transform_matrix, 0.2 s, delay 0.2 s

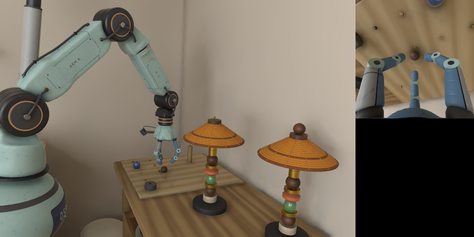R 417 266 886, 0 0 -100, 65 76 0, 47, tips 0 -31 147, 27 16 147, -27 16 147. Base. Camera 256 -797 1265, 19 96 -19, 98 -19 3
matrix: -0.758 0.653 -0.004 0.417 0.653 0.758 -0.001 0.266 0.003 -0.003 -1.000 0.886; gripper: 0.047; thumb: 0.000 -0.031 0.147; index: 0.027 0.016 0.147; middle: -0.027 0.016 0.147
base: 0.000 0.000 0.000

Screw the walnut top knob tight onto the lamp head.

matrix: -0.757 0.653 -0.005 0.418 0.653 0.757 -0.001 0.267 0.003 -0.003 -1.000 0.863; gripper: 0.046; index: 0.027 0.015 0.146
